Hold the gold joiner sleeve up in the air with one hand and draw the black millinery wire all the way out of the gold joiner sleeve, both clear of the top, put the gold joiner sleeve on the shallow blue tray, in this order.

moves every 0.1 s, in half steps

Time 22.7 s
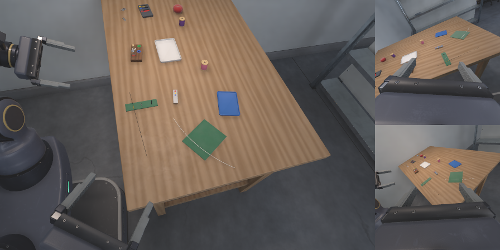C560 R475602272530538588590521461110e398541189 L420622368592538512498536407110e379535318

Le465502487
R499500499500500500460 L500500500500500500460e465504487
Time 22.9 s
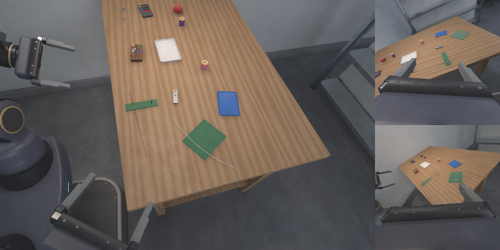C560 R475602272530538588590521461110e398541189 L420622368592538512498536407110e376535317

R501500501501502501460 L504502499501502501460e469504485
R504500504501504504460 L511504497503504506460e475504485
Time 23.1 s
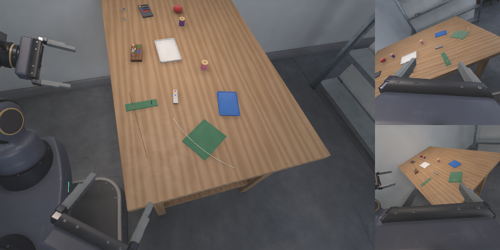C560 R475602272530538588589521460110e398541189 L420622368592538512497537407109e372536315

R508502511504508507500 L523510498505510514460
R514504517504512510500 L533516496508516520460
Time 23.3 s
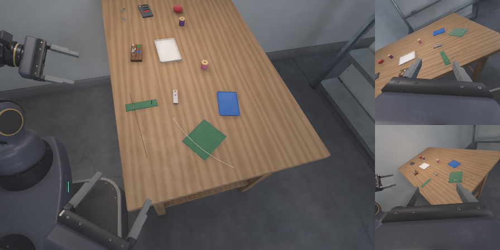C560 R476603274532537587587525458089e399541190 L423623367590544509490538408073e370536314

R518508522505516514460 L543522495509520527460
R521508524507518516460 L547526494511520531460
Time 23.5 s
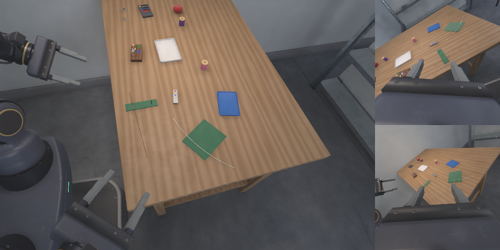C560 R478604276535538586583530453070e401541190 L428626367585552504480540411066e369536314

R521508524507520516464 L550526494512522530460
R522508526507520516500 L550528494512522530465
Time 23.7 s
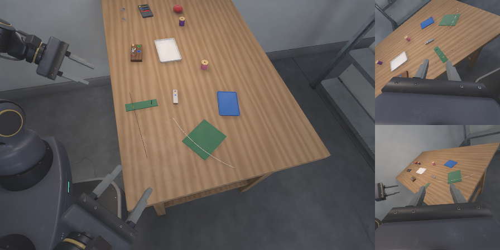C560 R481605279539538584577536448056e404540191 L433629366579561499468541415037e368537315

R522506526508520517500 L545530495511522531500
R521506524508520517500 L544530494511522531500
